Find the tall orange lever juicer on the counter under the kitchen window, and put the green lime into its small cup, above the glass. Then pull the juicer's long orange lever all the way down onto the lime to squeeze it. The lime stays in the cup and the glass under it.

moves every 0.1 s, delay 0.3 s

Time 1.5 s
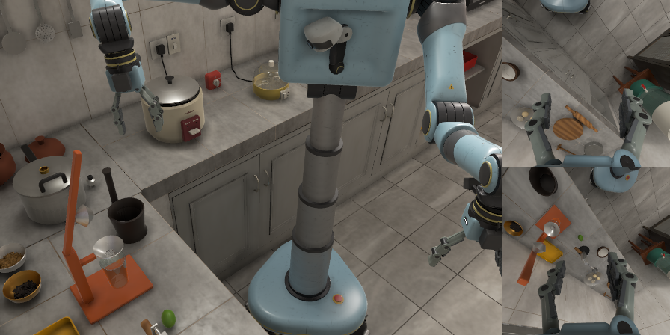C540 R435649458515597481599486507070e409592547 L600675386500600500600500490104e608645461

R501550480494499502500
R501550480495500502500
R502550479495501502500
R502550480496501503500
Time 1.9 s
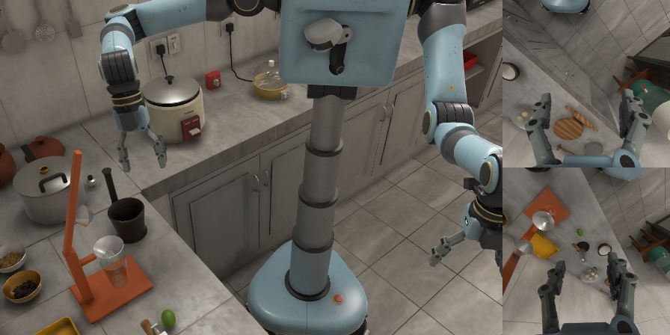C540 R435670451515594471598488513070e412621546 L600675386500600500600500490104e608645461

R502549480497501503500
R502549480499502503500
R503550481500502503500
R504550480500501503500
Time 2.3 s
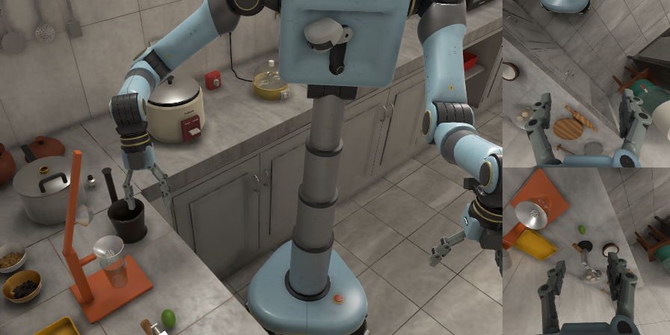C540 R437692442513593465599491513070e426650541 L600675386500600500600500490104e608645461

R505549480500500503500
R505548479500499503500
R505547479500499503500
R504544480500498503500
